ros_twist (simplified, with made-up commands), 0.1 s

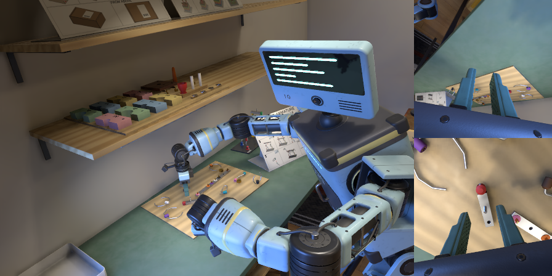R 626 -379 84, 0 0 -100, 10 -100 0, 38. L 504 126 229, -12 -52 -84, 98 -18 -3, 22. Base. Camera 499 924 916, 0 -92 -40, -99 6 -12

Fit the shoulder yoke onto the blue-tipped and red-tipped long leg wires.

right_twist: {linear: {x: 0.000, y: 0.000, z: 0.000}, angular: {x: 0.00, y: 0.00, z: 0.00}}
right_gripper: {position: 0.038}
left_twist: {linear: {x: 0.000, y: 0.000, z: 0.000}, angular: {x: 0.00, y: 0.00, z: 0.00}}
left_gripper: {position: 0.022}
cmd_vel: {linear: {x: 0.000, y: 0.000}, angular: {z: 0.00}}
